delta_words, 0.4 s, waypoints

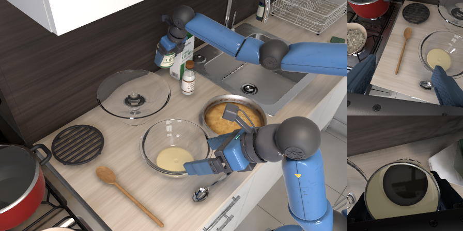R -5 740 1046, -26 93 27, 72 -1 70, 78. L 85 573 438, -66 68 33, 57 17 81, 94. Camera 896, 2 71 70, 100 -3 0

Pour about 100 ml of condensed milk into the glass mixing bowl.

R left 1 down 4 away 9 tipaway 0 close 14 L right 0
